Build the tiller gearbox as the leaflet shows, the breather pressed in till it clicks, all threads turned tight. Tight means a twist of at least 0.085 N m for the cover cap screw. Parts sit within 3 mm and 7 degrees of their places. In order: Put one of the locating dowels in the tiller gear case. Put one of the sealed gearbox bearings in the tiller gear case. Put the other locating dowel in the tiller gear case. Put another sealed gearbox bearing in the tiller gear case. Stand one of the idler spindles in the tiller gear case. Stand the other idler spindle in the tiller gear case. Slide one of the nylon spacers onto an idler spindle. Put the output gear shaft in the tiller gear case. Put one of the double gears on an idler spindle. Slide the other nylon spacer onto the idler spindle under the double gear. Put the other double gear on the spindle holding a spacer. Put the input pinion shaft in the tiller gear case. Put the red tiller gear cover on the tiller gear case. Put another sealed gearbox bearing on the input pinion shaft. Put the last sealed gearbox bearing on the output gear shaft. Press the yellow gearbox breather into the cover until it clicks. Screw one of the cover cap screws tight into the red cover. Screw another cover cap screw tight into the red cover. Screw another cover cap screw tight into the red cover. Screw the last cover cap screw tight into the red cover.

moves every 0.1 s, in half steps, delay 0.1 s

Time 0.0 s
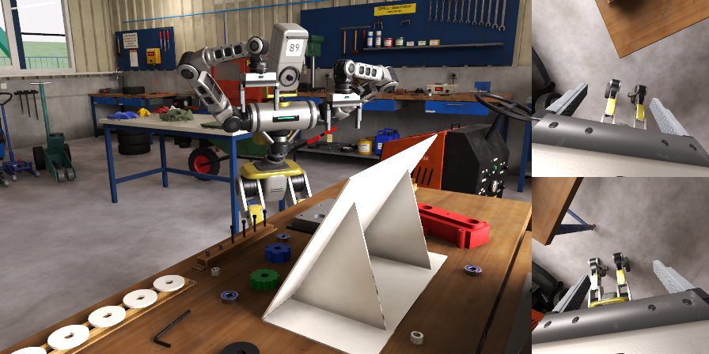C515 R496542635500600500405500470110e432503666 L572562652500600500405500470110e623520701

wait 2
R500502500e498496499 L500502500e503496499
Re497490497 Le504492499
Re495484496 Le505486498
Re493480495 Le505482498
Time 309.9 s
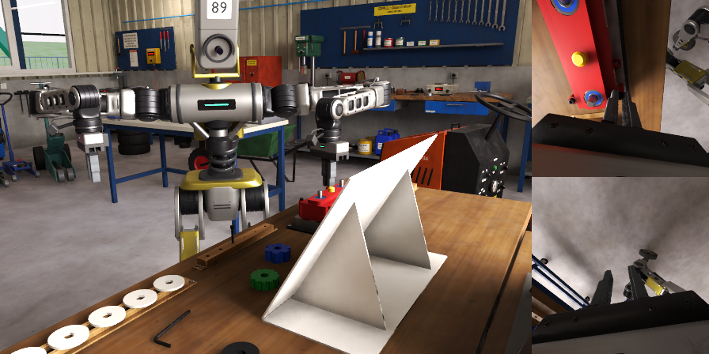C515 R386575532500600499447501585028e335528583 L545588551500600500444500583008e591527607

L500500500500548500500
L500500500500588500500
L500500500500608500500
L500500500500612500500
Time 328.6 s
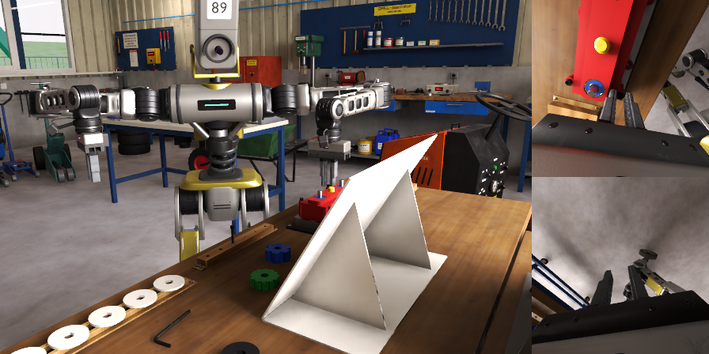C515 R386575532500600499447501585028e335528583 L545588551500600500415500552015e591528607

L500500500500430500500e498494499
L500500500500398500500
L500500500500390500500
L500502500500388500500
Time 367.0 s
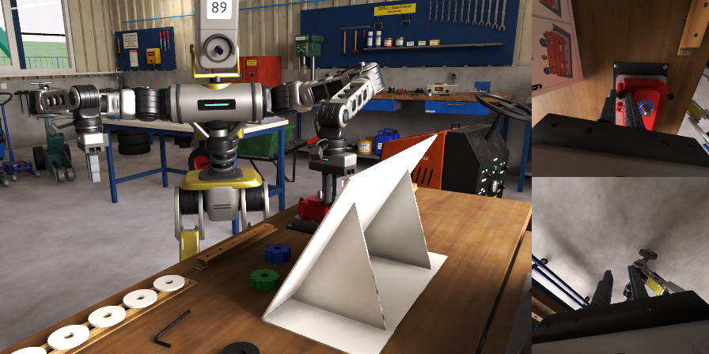C515 R386575532500600499447501585028e335528583 L541588508500600500431500572015e574515569

L500500500500500500485
hold
hold
hold
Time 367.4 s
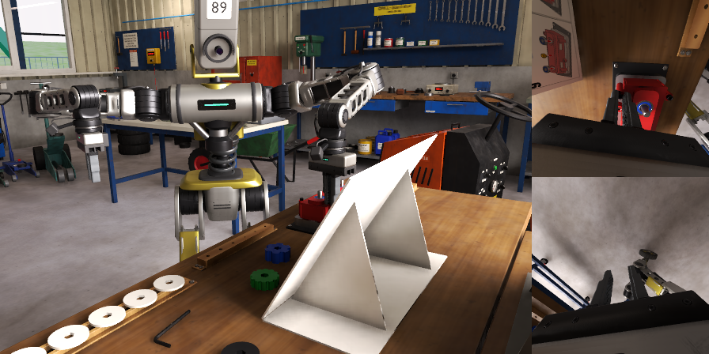C515 R386575532500600499447501585028e335528583 L541588508500600500431500572008e574515569

L501500498500508500500
L501500498500546500500e501500503
L501500498500588500500
L501500498500610500500
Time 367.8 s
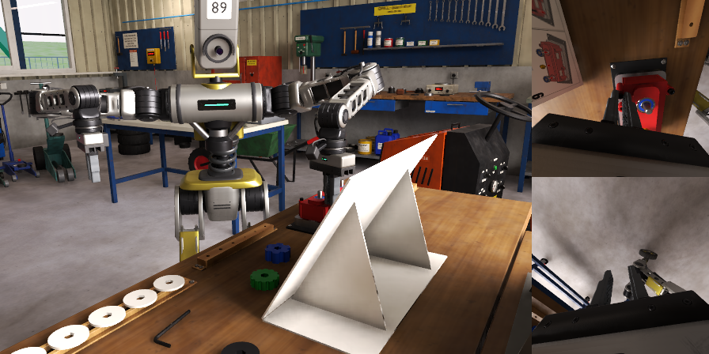C515 R386575532500600499447501585028e335528583 L541588508500600500458500591008e574515569

L503500499500614500500e503502503
L503500499500614500500
L501500498500614500500
L501500498500614500500
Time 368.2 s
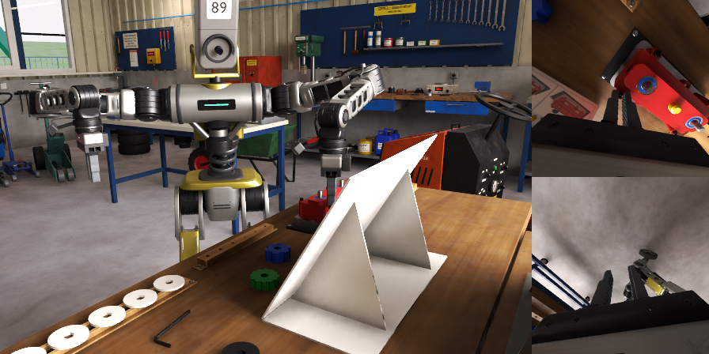C515 R386575532500600499447501585028e335528583 L541588508500600500539500592008e575516569

L501500498500612500500
L503500499498612499500
L503500499498614499500e502504501
L501500498500614500500
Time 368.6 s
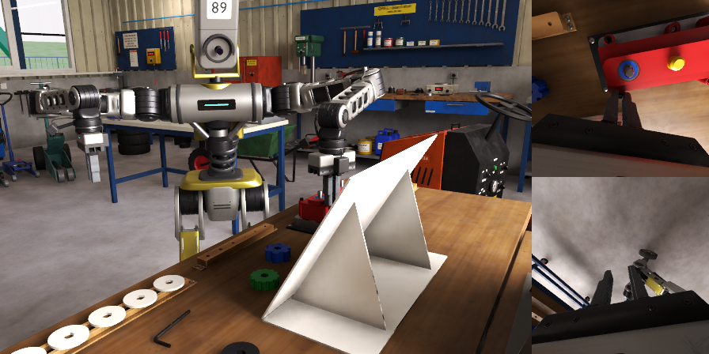C515 R386575532500600499447501585028e335528583 L541588508500600500595500532008e576518570

L501500498500612500500
L501500498500612500500
L503500499500612500500e500500500
L503500499500612500500
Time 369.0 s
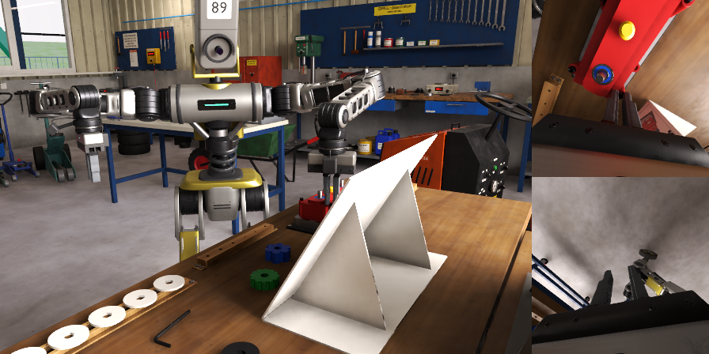C515 R386575532500600499447501585028e335528583 L541588508500600500588500452008e576519570

L501500498500614500500
L501500498500614500500
L501500498500612500500
L503500499500612500500e500500500
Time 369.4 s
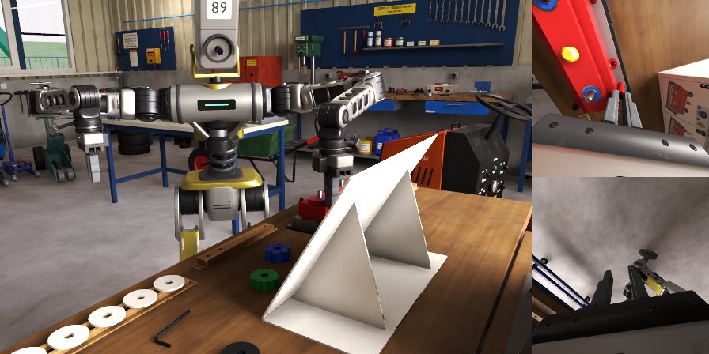C515 R386575532500600499447501585028e335528583 L541588508500600500523500403008e576521570

L503500499500612500500
L503500499500612500500
L501500498500614500500
L501500498500614500500
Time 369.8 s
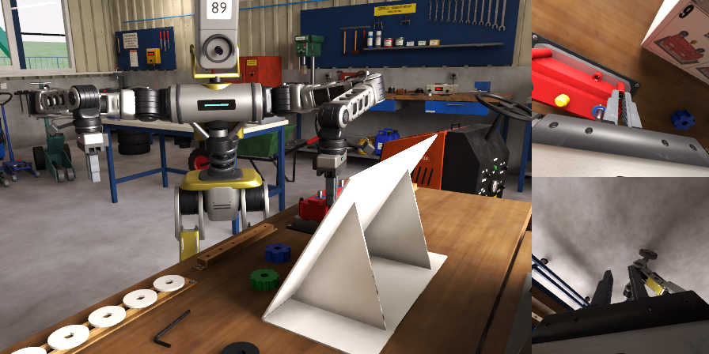C515 R386575532500600499447501585028e335528583 L541588508500600500443500418008e576522570

L503500499498612499500e500498500
L503500499498612499500
L503502499501612498500
L501502498501612498500
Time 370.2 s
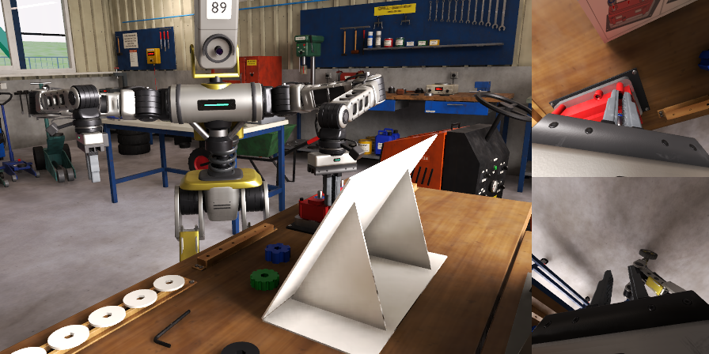C515 R386575532500600499447501585028e335528583 L541588508500600500401500487008e577522570

L501502498501606498500
L503502499500568500500
hold
hold
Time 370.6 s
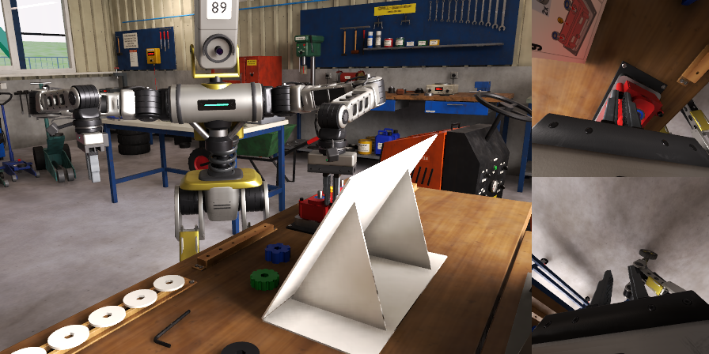C515 R386575532500600499447501585028e335528583 L541588508500600500407500537008e577523570

hold
L501500498498500499510
L501500498498500499506
L501502498500498500500
hold
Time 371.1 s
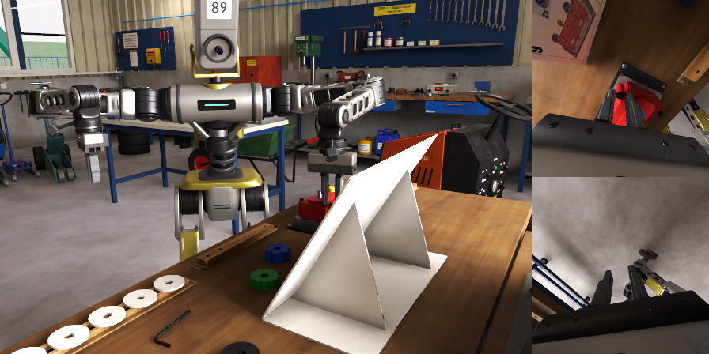C515 R386575531500600500447501585028e335528583 L541588508500600499407500538018e577524570

L499500502500474500500
L499500502500430500500e498490499
L500500500500400500500
L501498498500390500500
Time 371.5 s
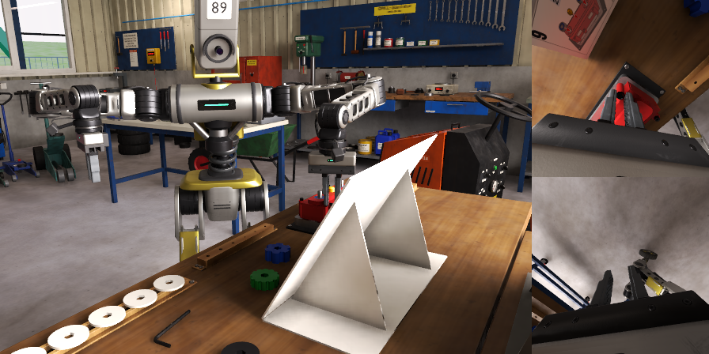C515 R386575532500600499447501585028e335528583 L541588508500600500400500504014e576522570

L500500500500388500500
L499500502500386500500
L499500502500386500500e499490502
L500500500498386499500
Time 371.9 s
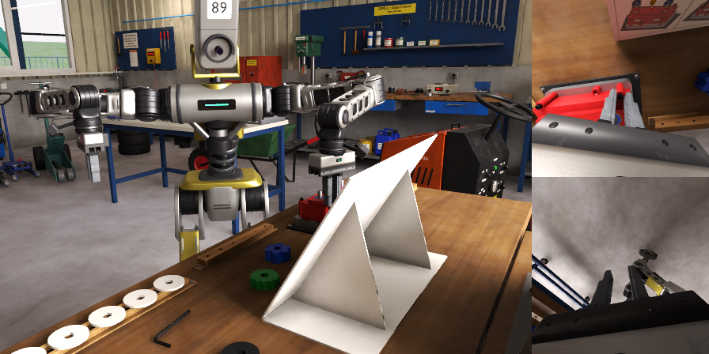C515 R386575532500600499447501585028e335528583 L541588508501600500430501429014e576522570

L501500498498388499500
L500500500499388502500
L500500500499388502500
L500500500500388500500e498492499
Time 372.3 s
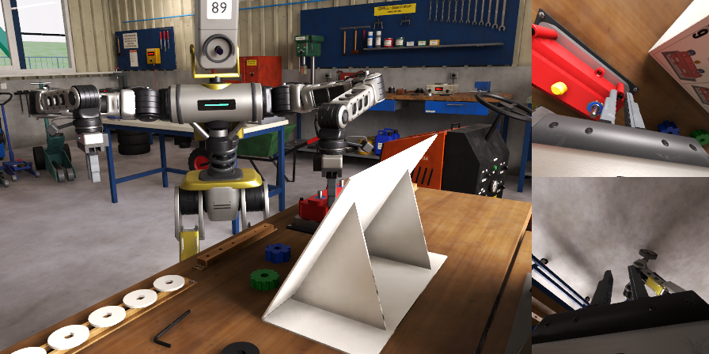C515 R386575532500600500447501585028e335528583 L541588508500600500505500400014e576521570

L500500500500386500500
L500500500500386500500
L500500500500388500500
L500500500498388499500e496488499
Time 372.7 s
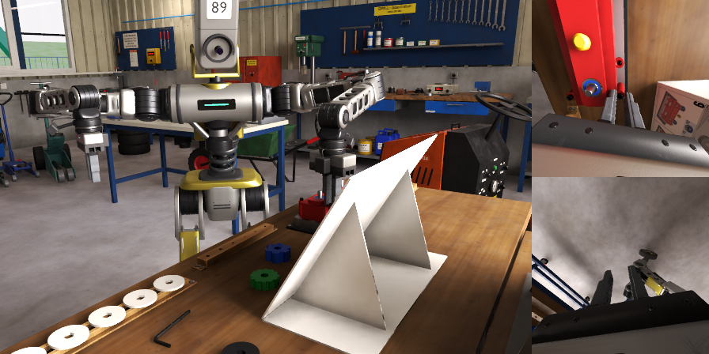C515 R386575532500600499447501585028e335528583 L541588508500600500578500437014e576520570

L500500500498388499500
L500500500500388500500
L500500500500386500500
L500500500500386500500
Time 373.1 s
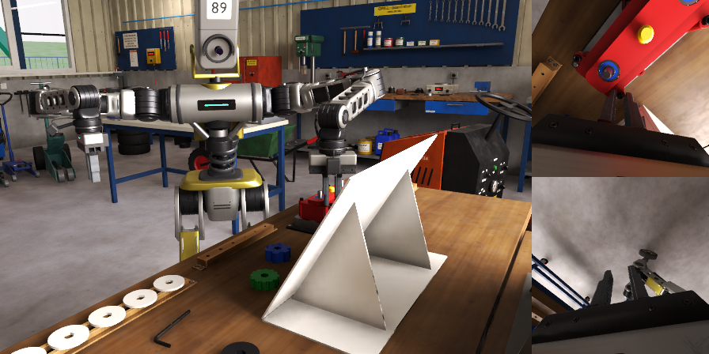C515 R386575532500600499447501585028e335528583 L541588508500600500599500515014e575518570

L500500500500388500500e496488499
L500500500500388500500
L500500500498386499500
L500500500498386499500
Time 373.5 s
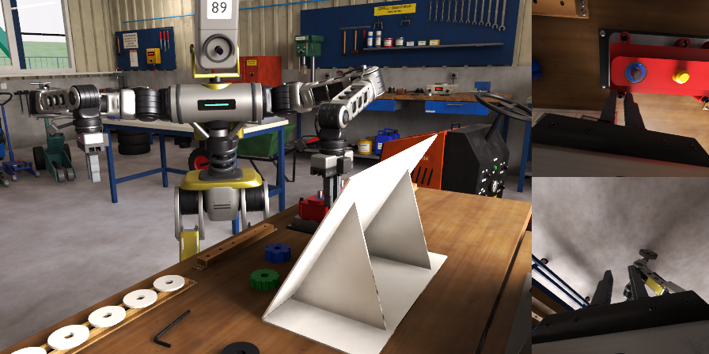C515 R386575531500600499447501585028e335528583 L541588508501600500555500584014e575517569

L500500500499388502500
L500500500499388502500e496490499
L500500500500386500500
L500498500500388500500
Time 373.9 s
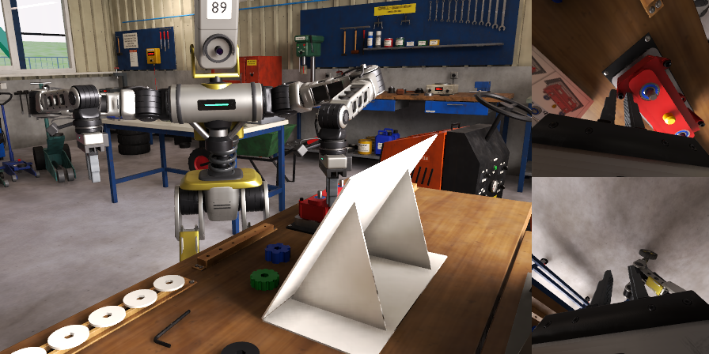C515 R386575532500600500447501585028e335528583 L541588508500600500474500597014e574515569

L500500500500412500500
L500500500500456500500
L500500500
hold
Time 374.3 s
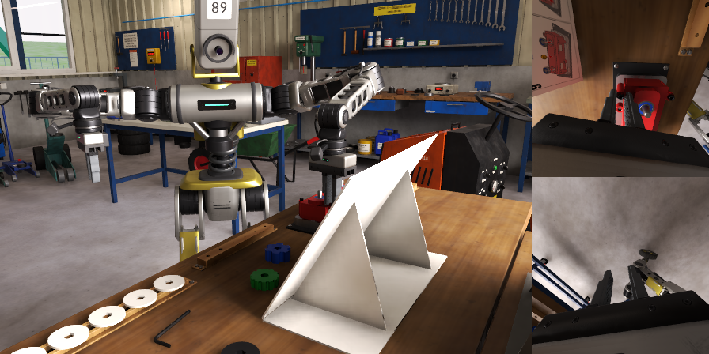C515 R386575532500600499447501585028e335528583 L541588508501600500431501572014e574514569

L500500500500500500485
hold
hold
hold
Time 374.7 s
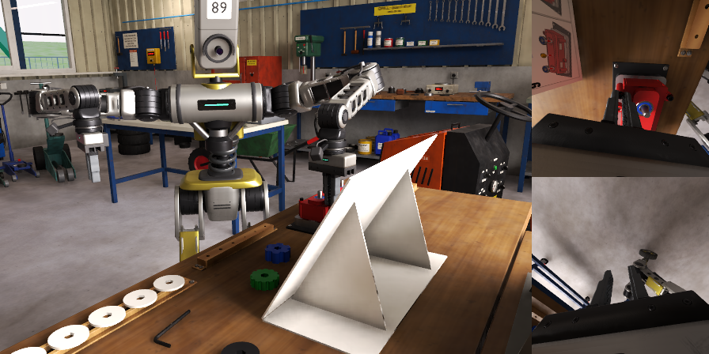C515 R386575532500600499447501585028e335528583 L541588508501600500431501572008e574514569

L501500498500526500500
L501500498500570500500
L501500498500602500500e502504501
L503502499500612500500
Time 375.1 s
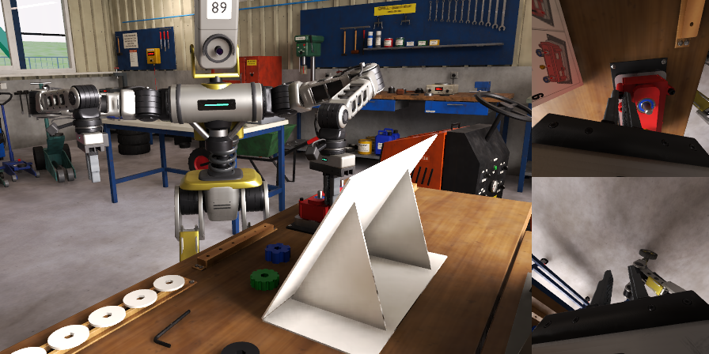C515 R386575532500600499447501585028e335528583 L541588508500600500458500591008e574515569

L503500499500612500500
L503500499500612500500
L503500499498612499500
L501500498498612499500e500500500
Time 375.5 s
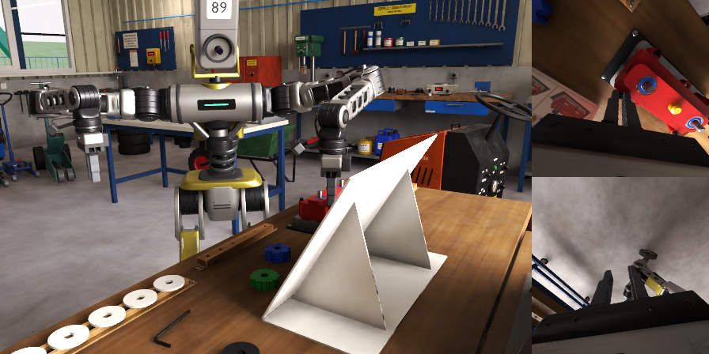C515 R386575532500600499447501585028e335528583 L541588508500600500539500592008e575518570

L501500498500612500500
L503500499501614498500
L503500499500614500500
L503500499500612500500
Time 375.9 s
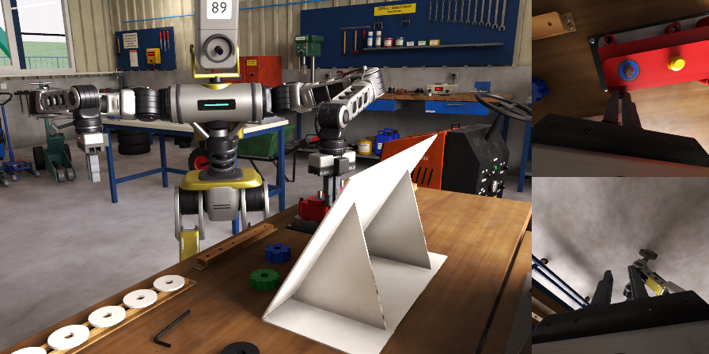C515 R386575532500600499447501585028e335528583 L541588508500600500595500532007e575519570

L501500498498612499500
L501500498498612499500e500500500
L501500498500612500500
L501500498500614500500
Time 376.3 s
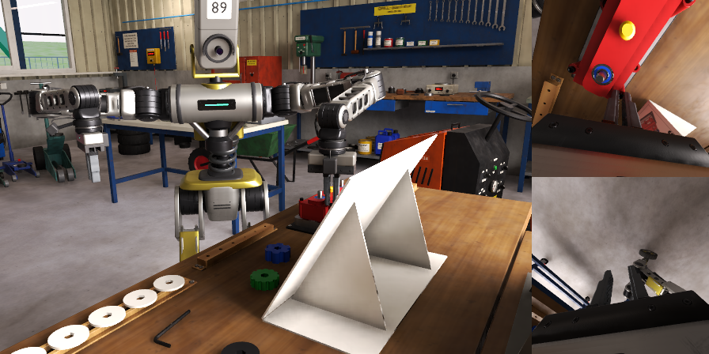C515 R386575532500600499447501585028e335528583 L541588508500600500588500452007e576519570

L503500499500614500500
L503500499500612500500
L501500498500612500500e500500500
L501500498500612500500
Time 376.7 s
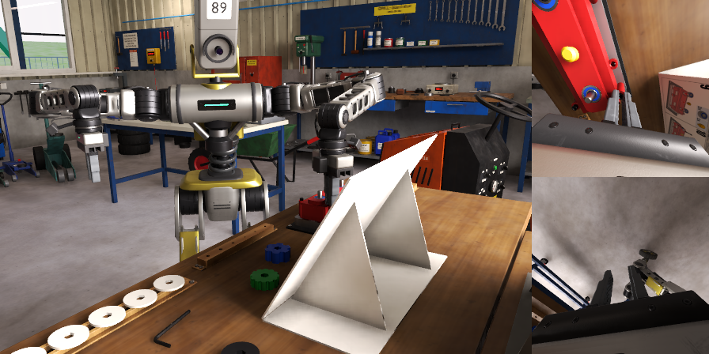C515 R386575532500600499447501585028e335528583 L541588508500600500523500403007e576521570

L501500498500614500500
L503500499500614500500
L503500499500612500500
L501500498500612500500e500500500
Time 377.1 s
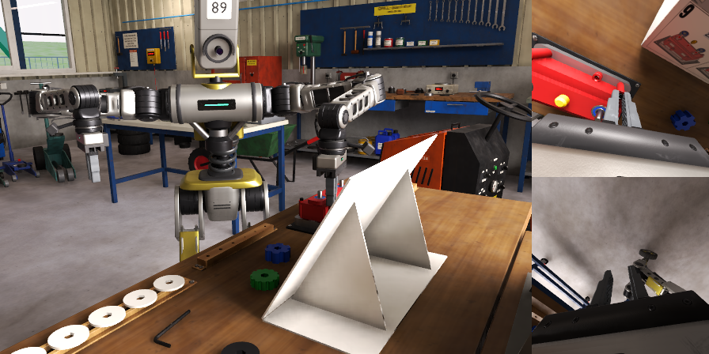C515 R386575532500600499447501585028e335528583 L541588508500600500443500418008e576522570

L501500498498614499500
L500500500498614499500
L499500502501614498500
L501500503501614498500e500500500
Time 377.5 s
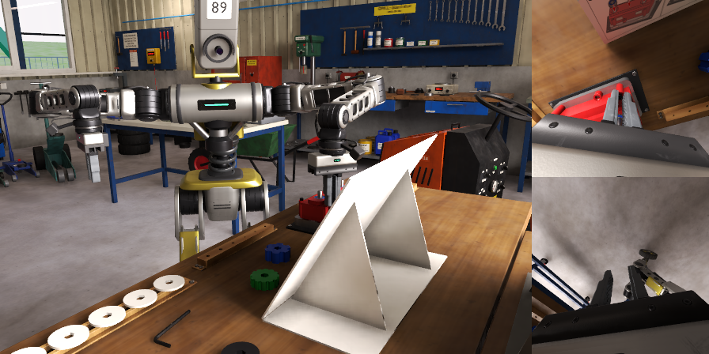C515 R386575531500600500447501585028e335528583 L541588508500600499401500486009e577523570

L502500501500588500500
L503500499500544500500
hold
hold
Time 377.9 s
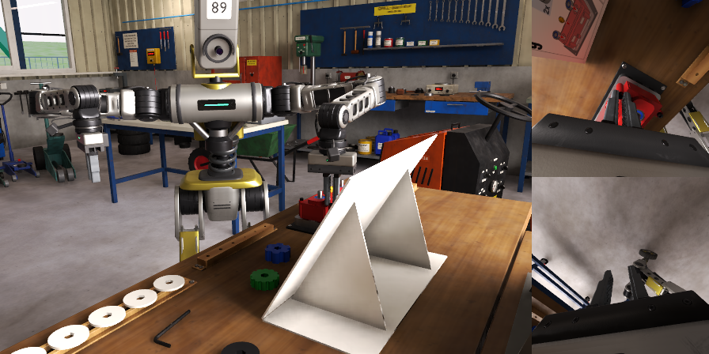C515 R386575532500600500447501585028e335528583 L541588508500600500407500536008e577523570

hold
L502500501501500498510
L502500501501500498507
hold
